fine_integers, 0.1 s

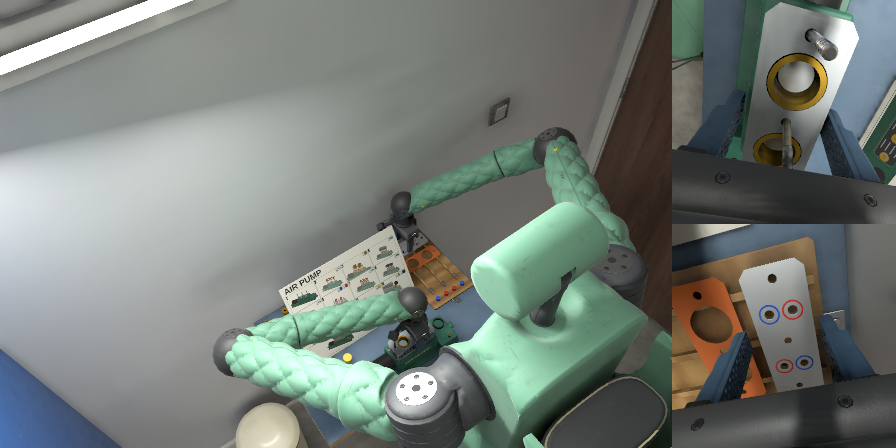R 777 -226 55, 0 0 -100, 100 0 0, 59. L 442 -5 96, 1 0 -100, 100 1 1, 66. Base. Camera -205 496 1636, 58 -28 -76, -53 -84 -10
77670,-22647,5493,-22143,-22220,-26,5923,44177,-547,9589,22038,22292,17,6563,0,0,0

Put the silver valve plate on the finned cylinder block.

77680,-22631,4621,-22141,-22218,-26,5923,44188,-537,9598,22034,22301,25,6563,2,1,-2
